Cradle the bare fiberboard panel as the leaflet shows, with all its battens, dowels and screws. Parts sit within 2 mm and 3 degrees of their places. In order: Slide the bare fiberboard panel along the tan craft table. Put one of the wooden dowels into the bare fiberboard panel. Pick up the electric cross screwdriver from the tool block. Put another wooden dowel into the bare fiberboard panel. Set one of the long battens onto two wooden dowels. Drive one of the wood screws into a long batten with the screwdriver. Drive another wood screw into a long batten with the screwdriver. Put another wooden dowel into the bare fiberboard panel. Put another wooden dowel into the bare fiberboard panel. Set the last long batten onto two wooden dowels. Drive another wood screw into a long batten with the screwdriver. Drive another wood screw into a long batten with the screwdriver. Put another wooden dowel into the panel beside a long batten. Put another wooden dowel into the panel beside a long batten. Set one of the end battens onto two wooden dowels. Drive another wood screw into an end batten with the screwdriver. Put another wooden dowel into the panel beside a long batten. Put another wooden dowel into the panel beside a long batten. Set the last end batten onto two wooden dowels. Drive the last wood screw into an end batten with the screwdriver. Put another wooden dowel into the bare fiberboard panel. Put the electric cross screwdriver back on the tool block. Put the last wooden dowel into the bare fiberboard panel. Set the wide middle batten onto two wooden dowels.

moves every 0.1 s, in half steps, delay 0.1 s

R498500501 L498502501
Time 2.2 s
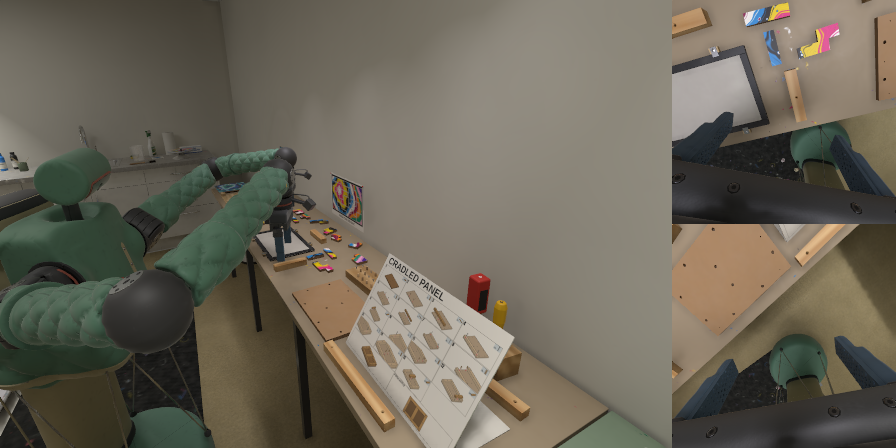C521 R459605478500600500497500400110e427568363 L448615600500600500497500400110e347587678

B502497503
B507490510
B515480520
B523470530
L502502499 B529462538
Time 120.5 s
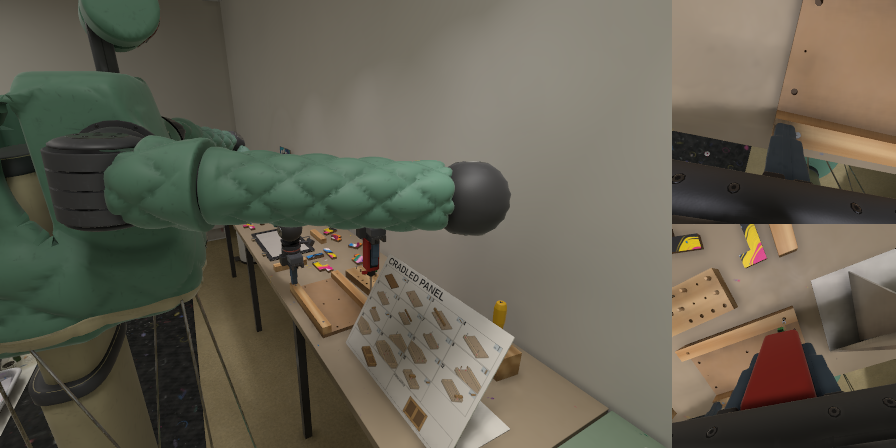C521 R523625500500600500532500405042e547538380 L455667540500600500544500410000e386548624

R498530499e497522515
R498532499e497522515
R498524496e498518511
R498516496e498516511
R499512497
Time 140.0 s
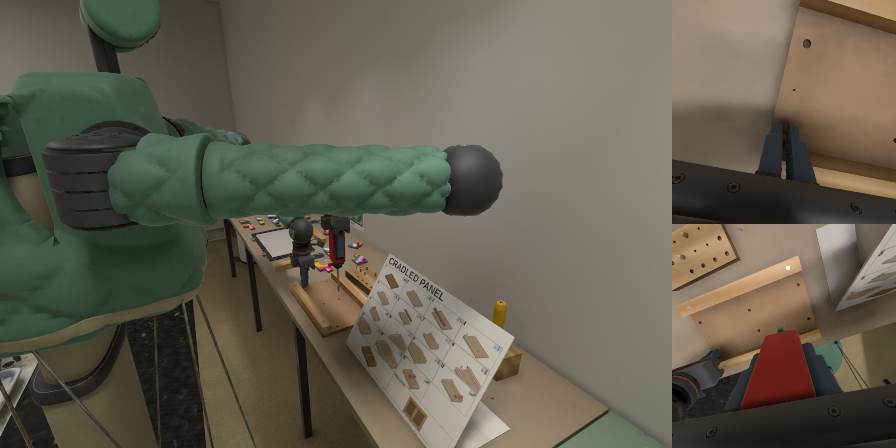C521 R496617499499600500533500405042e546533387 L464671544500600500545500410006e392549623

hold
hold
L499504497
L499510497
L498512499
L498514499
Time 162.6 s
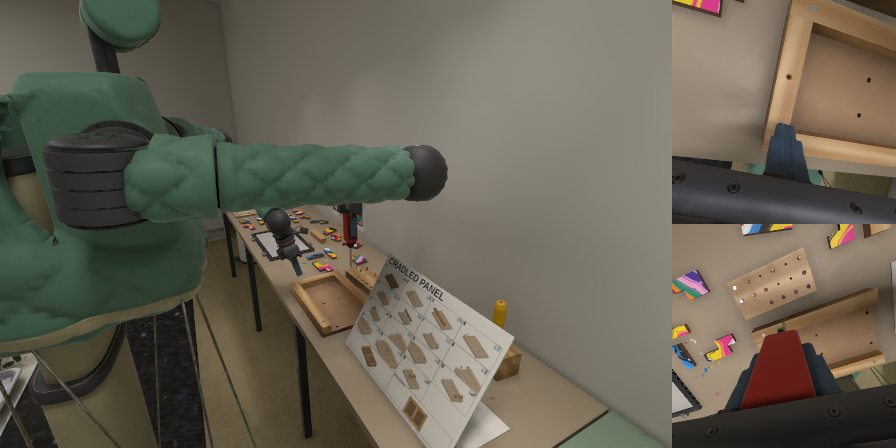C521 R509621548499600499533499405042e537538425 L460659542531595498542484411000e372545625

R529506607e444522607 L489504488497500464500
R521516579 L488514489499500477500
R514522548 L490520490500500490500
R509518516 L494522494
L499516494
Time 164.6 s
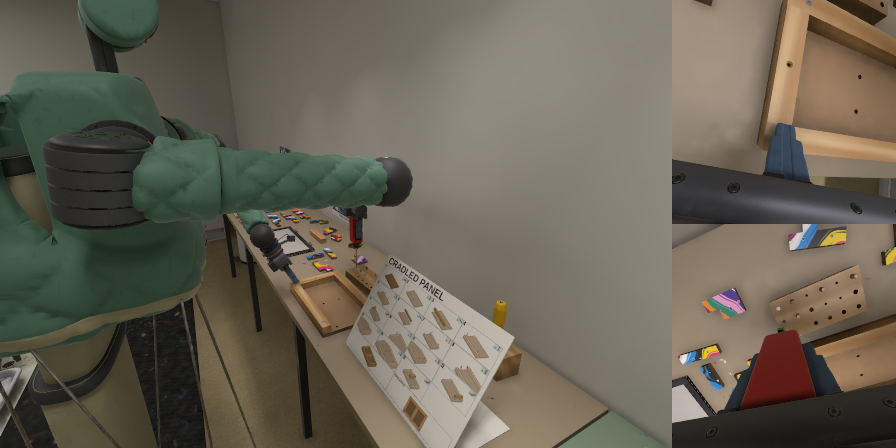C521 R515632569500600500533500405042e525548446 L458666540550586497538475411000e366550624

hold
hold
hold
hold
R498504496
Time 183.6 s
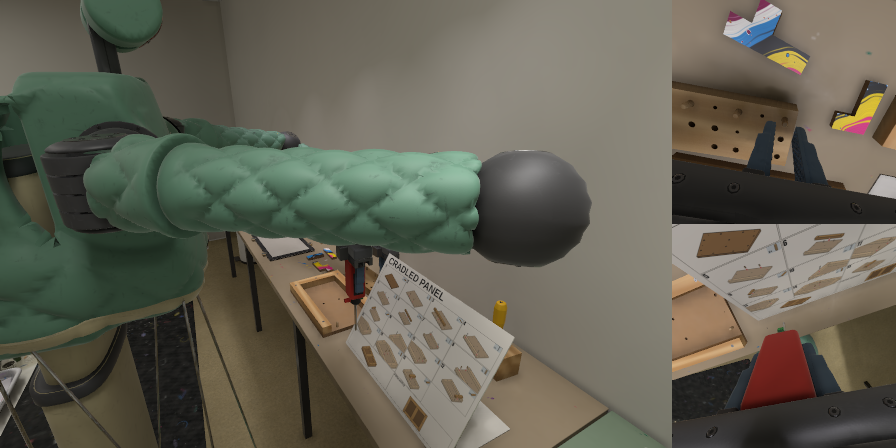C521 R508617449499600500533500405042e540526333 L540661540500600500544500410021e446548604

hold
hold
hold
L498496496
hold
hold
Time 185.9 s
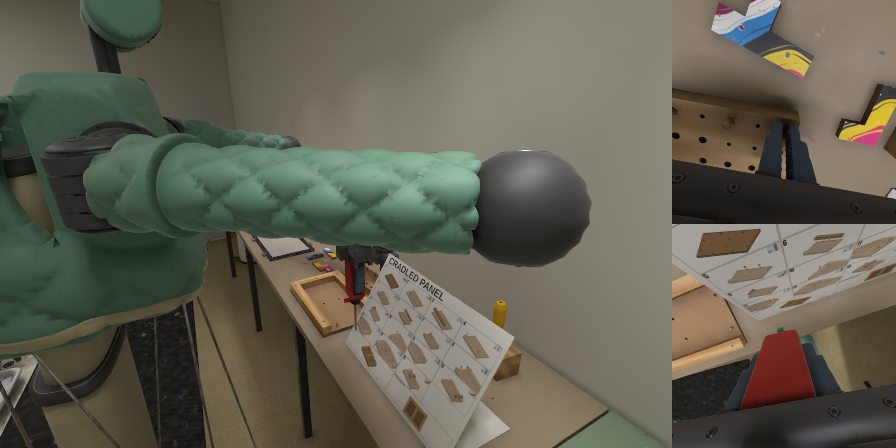C521 R508617449500600500533500405042e540526333 L540668540500600500544500410006e447552603

L481446478e503478502
L461458457
L440478435
L427492419
L421502413e512516489
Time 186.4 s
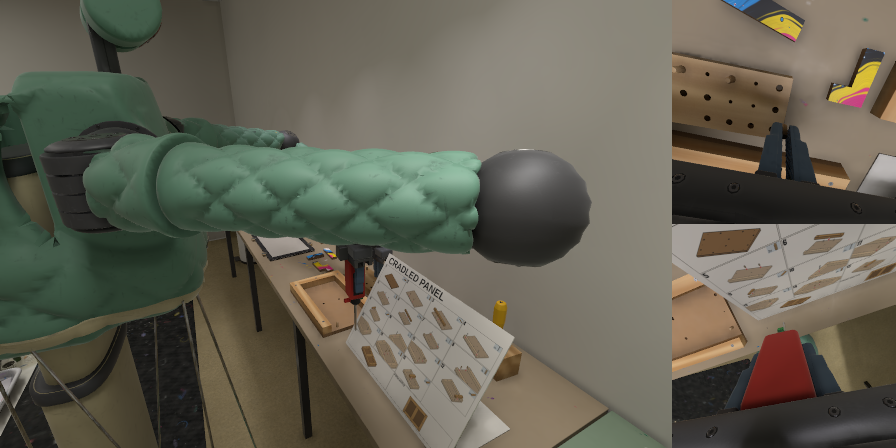C521 R507617449500600500533500405042e540526333 L531659530501600500544500410006e445547605

L422504411e521514483
L429506406
L436508401
L465510394
L493512396e568532442
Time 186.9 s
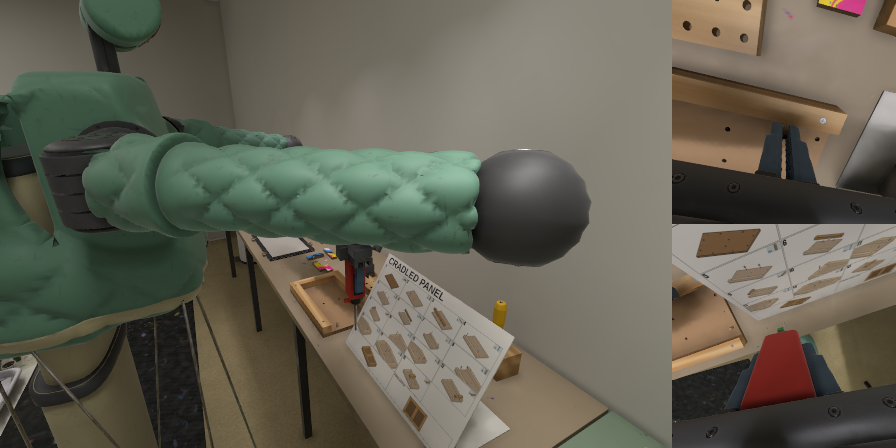C521 R508617449500600500533500405042e540526333 L514661507501600500544500410006e448552602

L506522417499500502500
L505526453
L501520481
hold
hold
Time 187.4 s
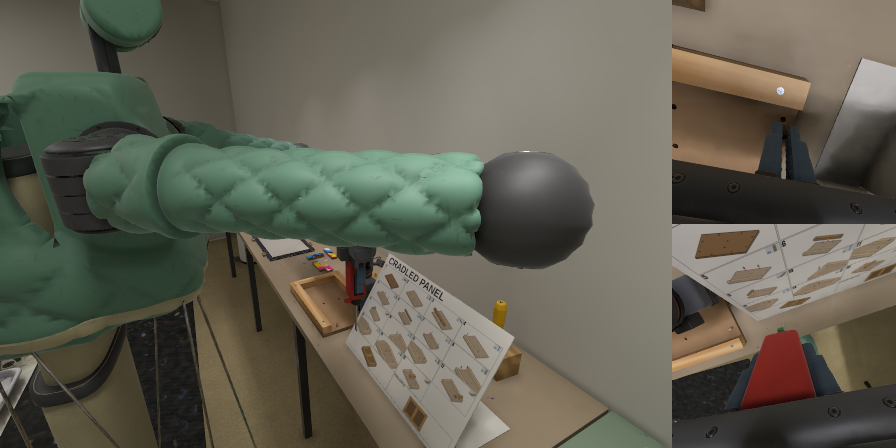C521 R508617449499600500533500405042e540526333 L515666492500600500544500410006e459558593

L497496501
hold
L498498499
hold
L499498502
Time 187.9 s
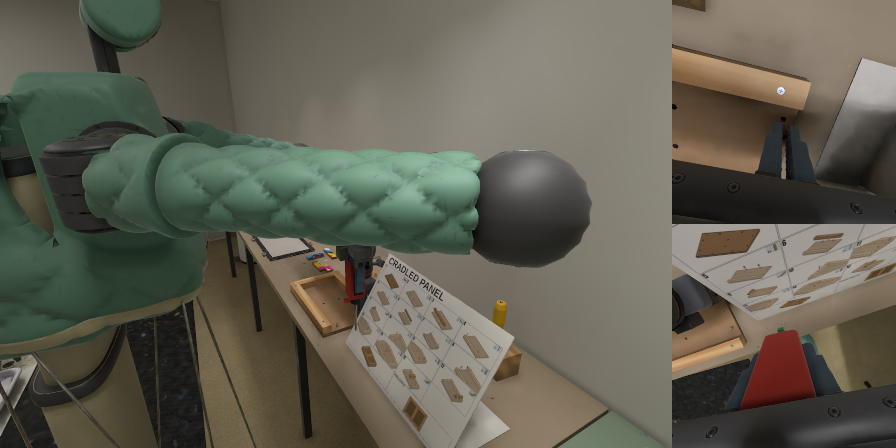C521 R508617449499600500532500405042e540526333 L515666492500600500544500410006e459558592

L499498502
hold
hold
L497510501
L497522501
L497520501
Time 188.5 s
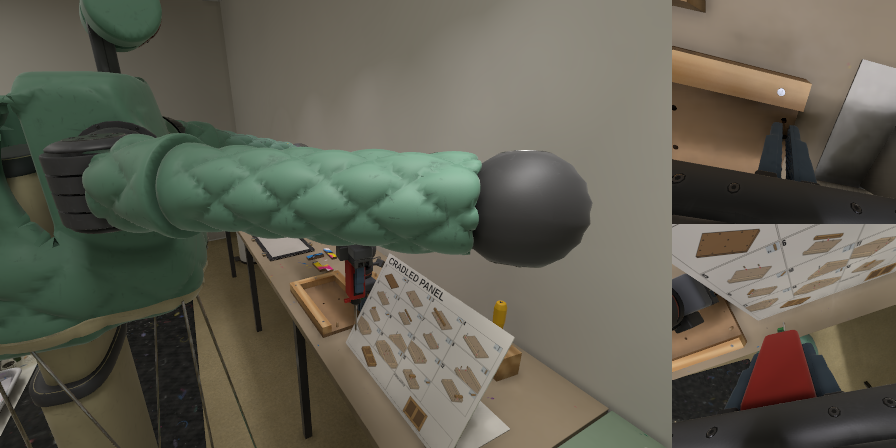C521 R508617449500600500533500405042e540526333 L515667492500600500544500410006e459559592

L500510500
L500504500
L498504499
hold
hold
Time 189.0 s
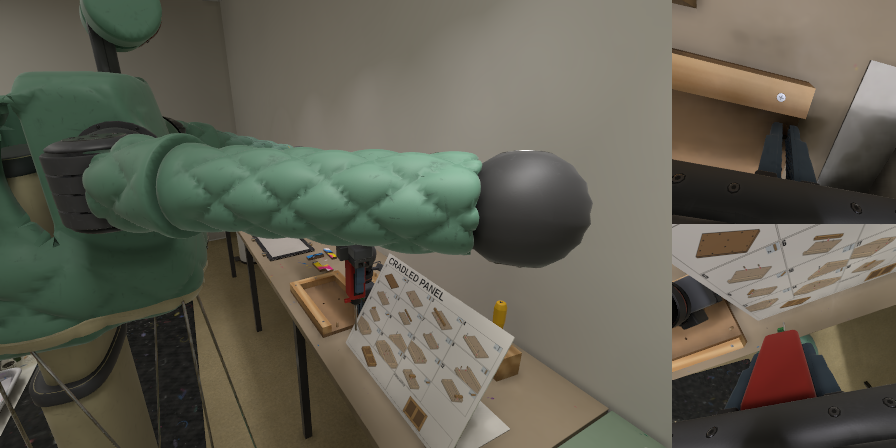C521 R508617449499600500533500405042e540526333 L515670492500600500544500410006e459561592

hold
L497504501
L497510501
L498514499
L498516499
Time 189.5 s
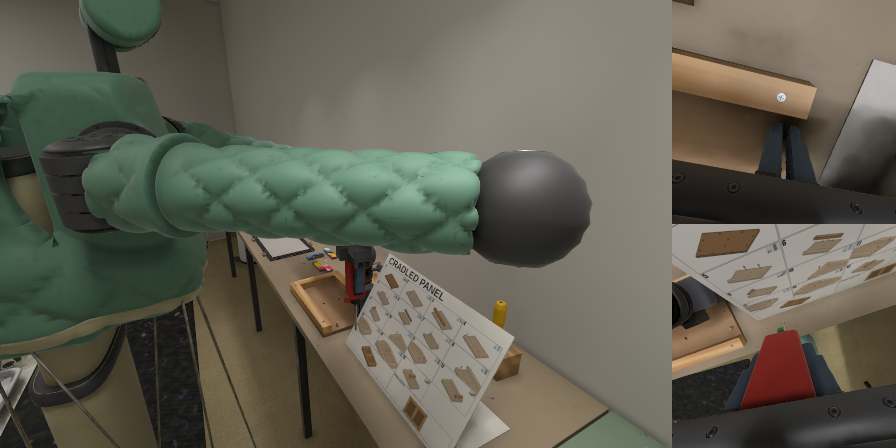C521 R508617449500600500533500405042e540526333 L515671492500600500544500410006e459562592

hold
hold
L497504501e511498491
L497496501500500500514e509496494
L498494499
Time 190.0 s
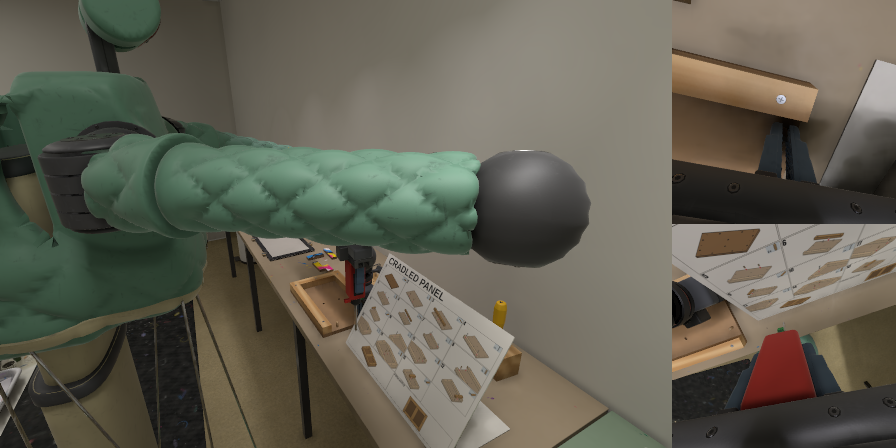C521 R508617449499600500533500405042e540526333 L515673492500600500544500410007e459562591

hold
hold
hold
L497496501
L497492501
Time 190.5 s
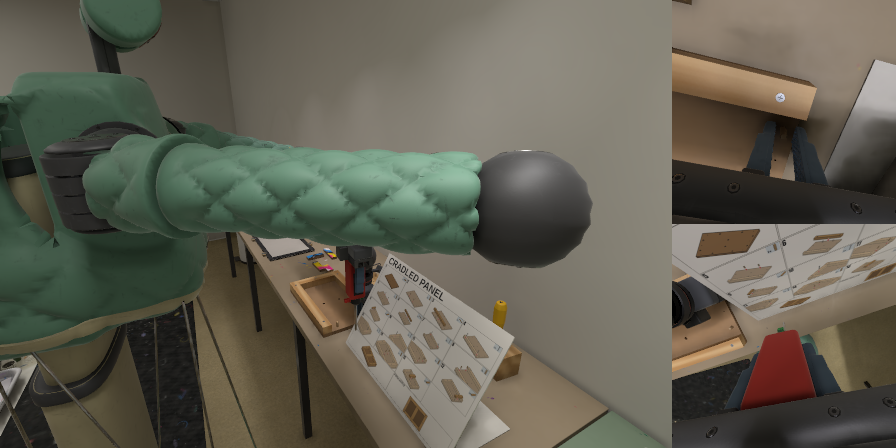C521 R508617449500600500533500405042e540526333 L515672492500600500544500410021e459561591

L497474501
L497456505500498500530
L492456533500490500500
L483470564500482500500e459476540
L475484594500476500500
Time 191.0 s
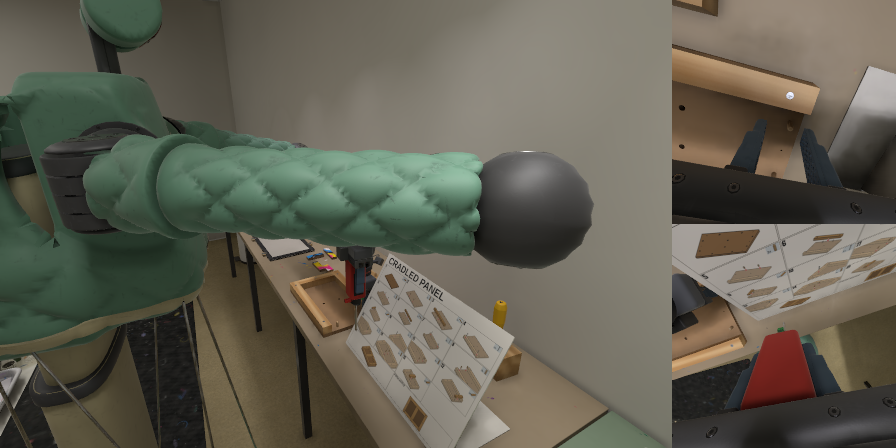C521 R508617449499600500533500405042e540526333 L514665496500600500548500413049e457558594

L474492610500472500500
L471498618500470500500e416488556
L472500616500468500500e416484552
L471498618502468501500e418484546
L471498614502470501500e419486542
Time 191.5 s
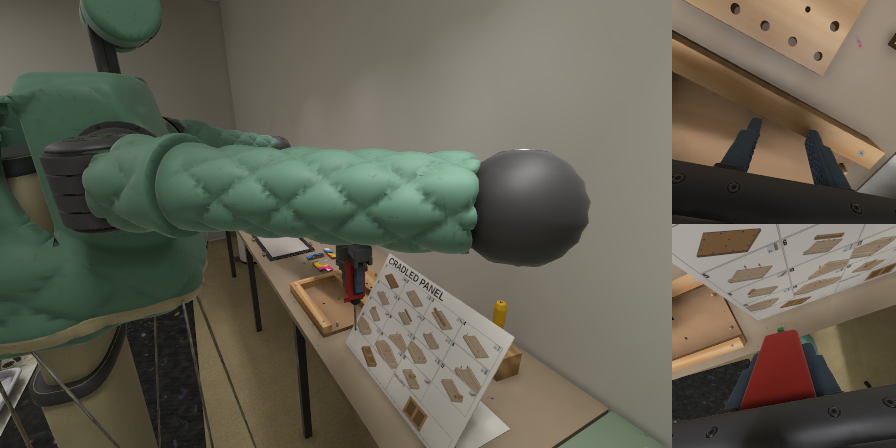C521 R507617449500600500532500405042e540526333 L507664525500600500569500428051e436553609

L471498614502468501500e422486537
L472498616500468500500e423486532
L473496612501470498500e426488527
L471496614501470498500e431484523
L473496612500470500500
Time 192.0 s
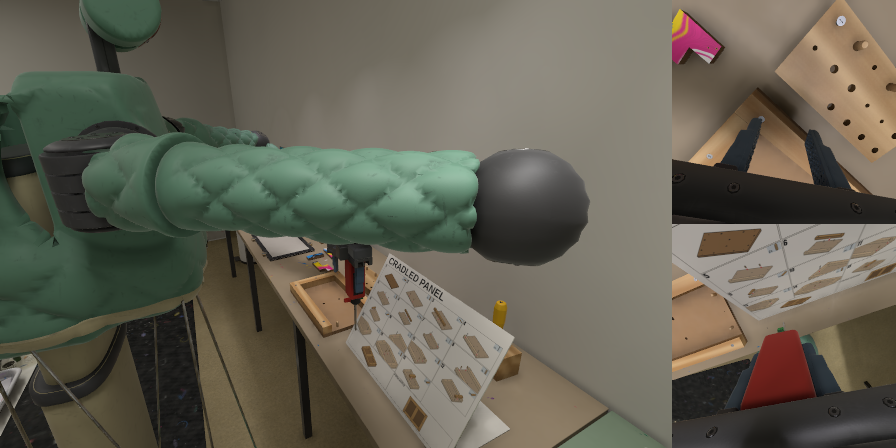C521 R507617449500600500533500405042e540526333 L500664554500600500586500449051e412548619

L473496615500468500500
L472498616502468501500
L471496613502468501500e450492510
L473496615502468501500e453488509
L474496613501470498500e459490506
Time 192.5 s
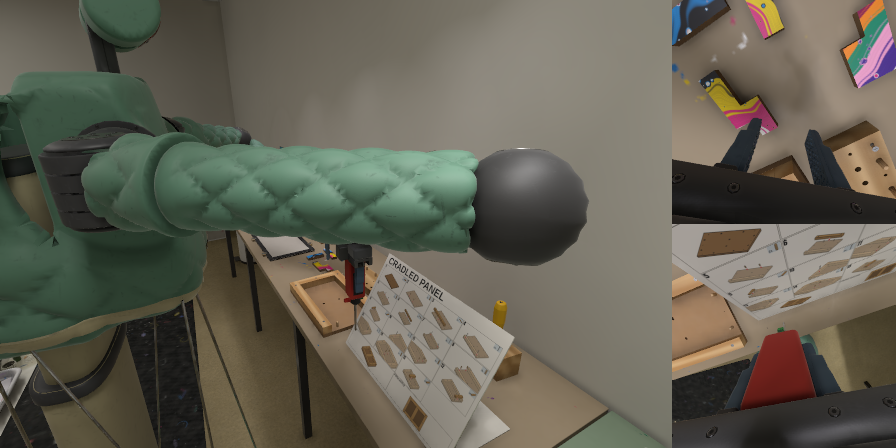C521 R507617449500600500533500405042e540526333 L493664584499600500597500475051e393544624

L473496615501470498500e461494505
L470496615500470500500e466492504
L473496612500470500500e474496502
L474496613502468501500e484496502
L471496613502468501500
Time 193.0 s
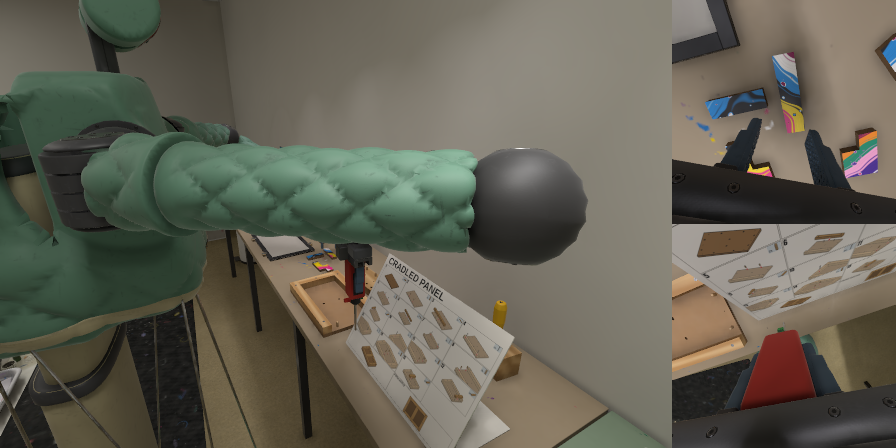C521 R507617449500600500533500405042e540526332 L486664614500600500600500502051e380541626

L473494615501468498500
L473496612501470498500
L472496616502470501500
L473496612502470501500e514504500
L474496606500470500500e517502500
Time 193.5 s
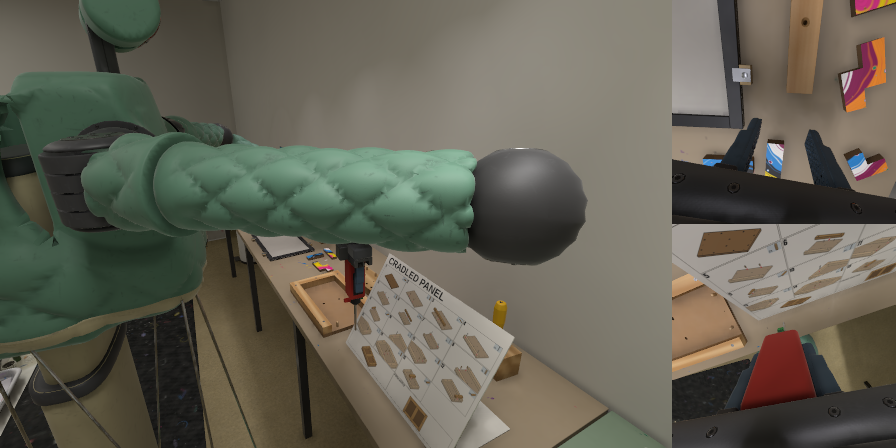C521 R507617449500600500533500405042e540526332 L479664644499600500596501529051e373540626

L478494589501476498500
L485494562503484499500
L489496534503490499500
hold
hold
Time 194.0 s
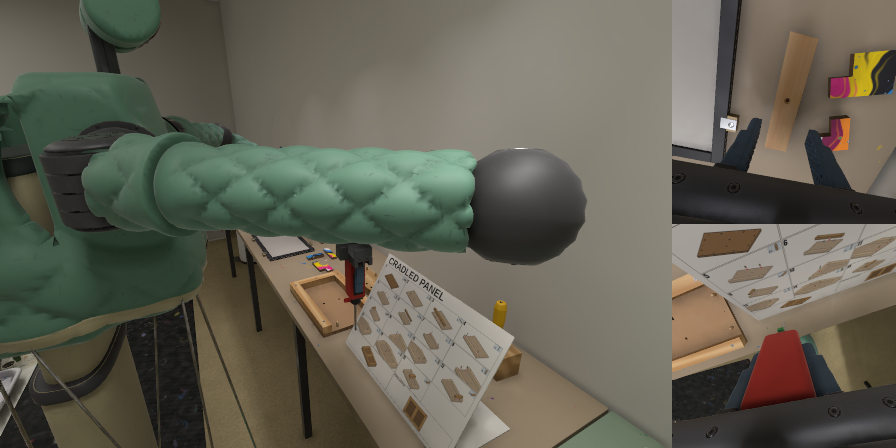C521 R508617449500600500533500405042e540526332 L475664661500600500589500545051e373540626

hold
hold
hold
L498494496
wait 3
L492514509
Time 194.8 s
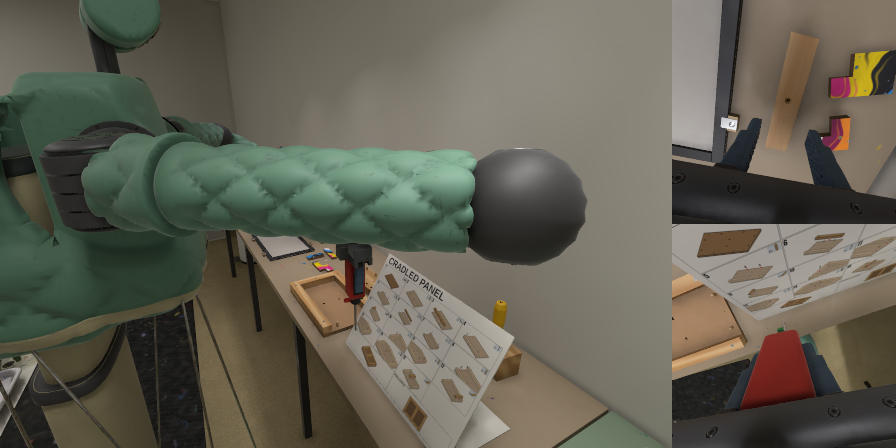C521 R507617449500600500533500405042e540526332 L475664661500600500589500545051e373540626

L486532517500502500500
L487542515
L494536506
L496522499
L498504499
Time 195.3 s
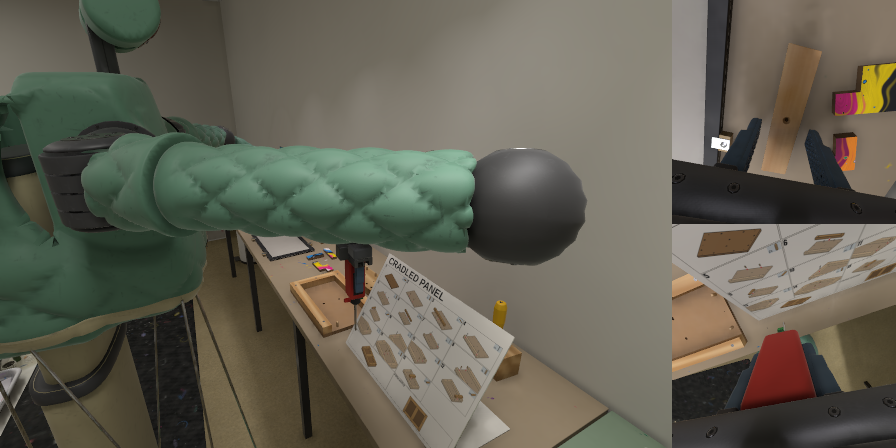C521 R508617449500600500533500405042e540526332 L473672664500600500590500544051e376543625

hold
hold
hold
hold
L498496499500500500460
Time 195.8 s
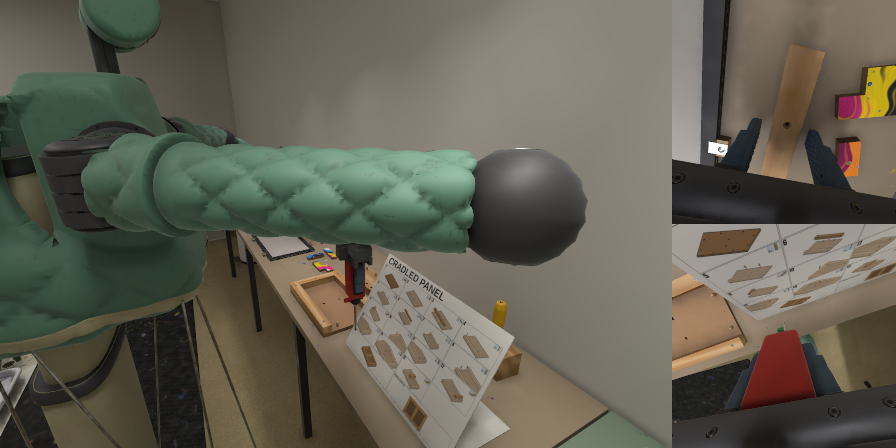C521 R507617449500600500533500405042e540526332 L473673664500600500590500544051e376544625

L497496498500500500460
L498496496500500500460
L498496496500500500471
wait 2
L499482497
L499460497
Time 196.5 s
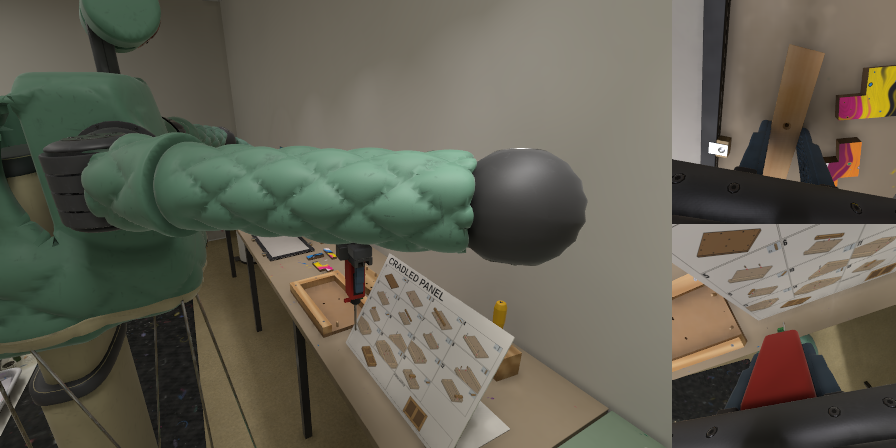C521 R508617449500600500533500405042e540526332 L473673664500600500590500544029e376544625

L501444488500502500500
L500438471500506500500
L507452440500514500500e499484502
L512472411500522500500
L516488390500528500500
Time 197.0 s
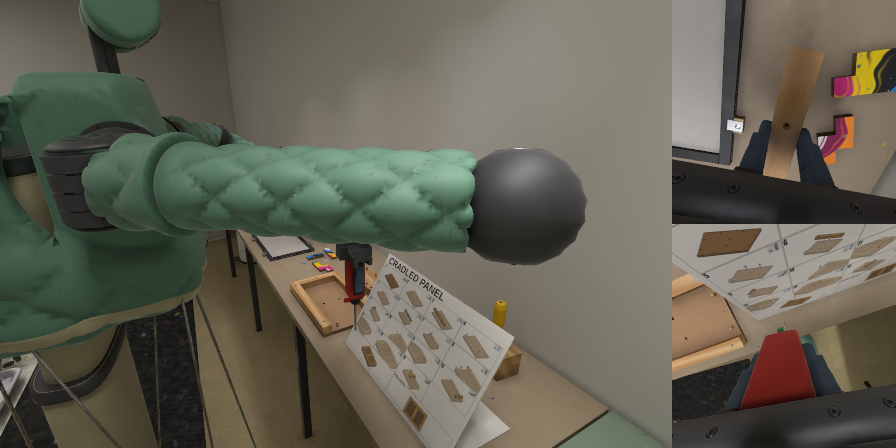C521 R507617449500600500533500405042e540526332 L474662659500600500592500540029e370539626

L515494385500528500500
L516494383500528500500
L515492385500528500500
L515494385499530502500e536504500
L515494385499530502500
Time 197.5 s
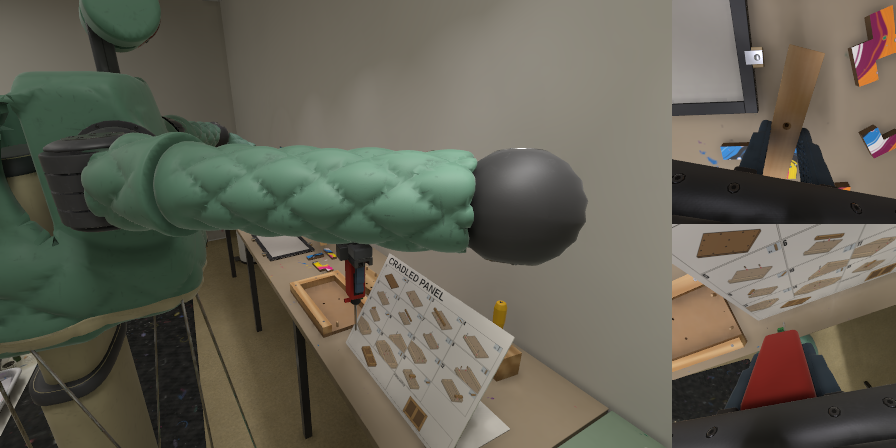C521 R508617449499600500532500405042e540526332 L478661630500600501599500516029e370539626

L516492383500530500500
L514494386500528500500
L515494385498528499500e550512498
L515494385500528500500e557508498
L516492388500528500500
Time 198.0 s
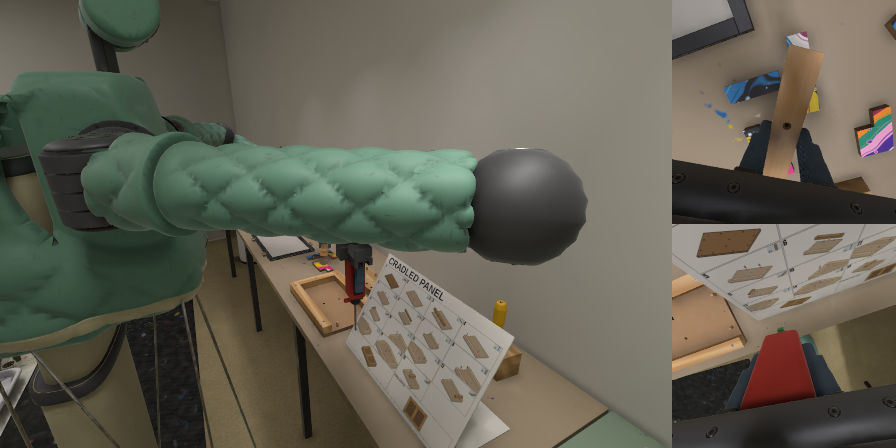C521 R508617449500600500533500405042e540526332 L483660601500600500600500490029e376540626

L516492383500528500500
L516492383500528500500
L516494388500528500500e569518491
L515494385499530502500e578518488
L515494385500528500500e582516486
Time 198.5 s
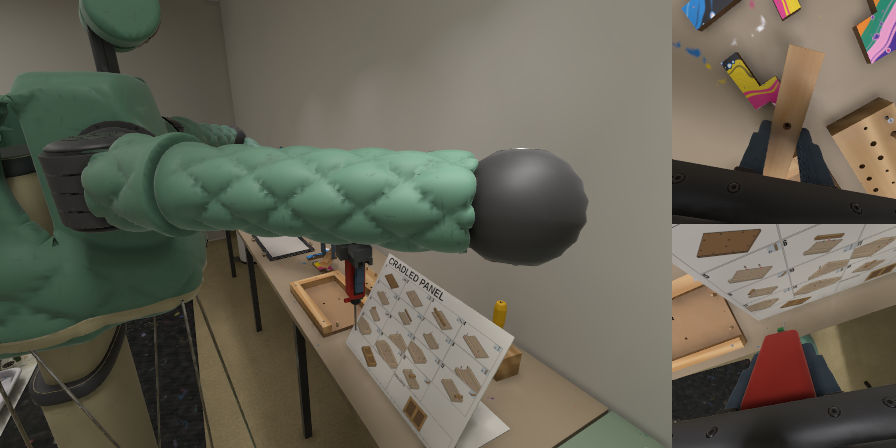C521 R508617449500600500533500405042e540526333 L488659573500600501594500466029e389543625

L514494386500528500500e586520481
L516494388498528499500e585522478
L517492386497528501500e590520474
L515494385500528500500e595520470
L515492382500530500500e600522464
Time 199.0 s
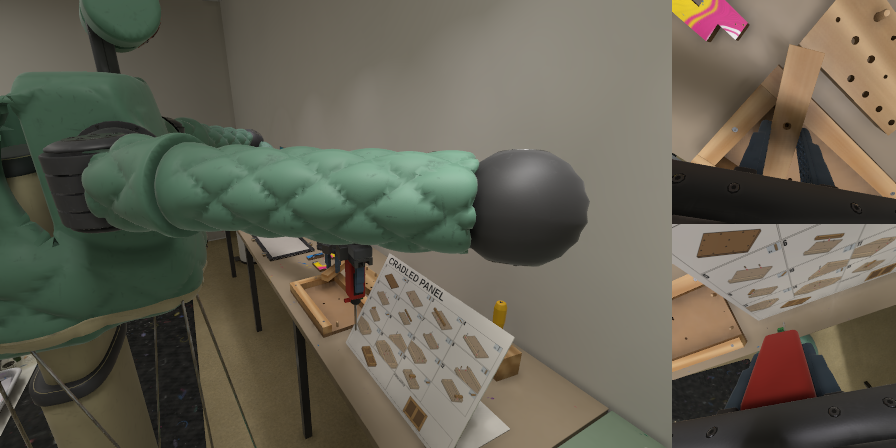C521 R508617449500600500533500405042e540526333 L492659544500600500583500444029e408547621

L515494382500530500500e600524459
L516494388500528500500e598524455
L516494388500528500500e599524451
L515494385498528499500e600520445
L515492382498528499500
